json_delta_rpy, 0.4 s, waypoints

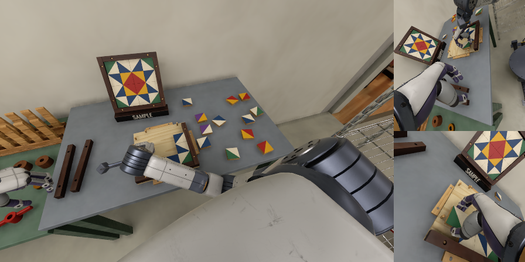R 476 -30 844, 0 1 -100, 96 -29 0, 49, tips 15 14 124, 24 79 126, 6 79 125, -10 43 56, -22 42 51. L 479 270 961, 0 1 -100, -26 97 1, 38, tips 15 -20 125, 24 -74 125, 6 -73 125, -10 -40 66, -21 -39 59. Base. Head -35 52. Camera 111 -43 1432, 50 -35 -79, -57 -82 0

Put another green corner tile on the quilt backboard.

{"right": {"position": {"x": -1.3, "y": -3.2, "z": -14.3}, "grip": 0.36, "thumb": {"thumb_x": 0.5, "thumb_y": 11.9, "thumb_z": -1.5}, "index": {"index_x": -0.2, "index_y": -5.7, "index_z": -0.9}, "middle": {"middle_x": 0.5, "middle_y": -7.3, "middle_z": -0.9}, "ring": {"ring_x": -0.3, "ring_y": -0.6, "ring_z": 0.3}, "little": {"little_x": 0.4, "little_y": 0.0, "little_z": 0.0}}, "left": {"position": {"x": 0.7, "y": -0.5, "z": -0.1}, "thumb": {"thumb_x": 0.1, "thumb_y": 0.1, "thumb_z": 0.0}, "ring": {"ring_x": -0.1, "ring_y": -0.1, "ring_z": 0.0}, "little": {"little_x": 0.3, "little_y": 0.1, "little_z": 0.0}}, "base": {"forward": 0.0, "left": 0.3, "turn_left": 0.0}, "head": {"pan": 0.1, "tilt": 0.0}}
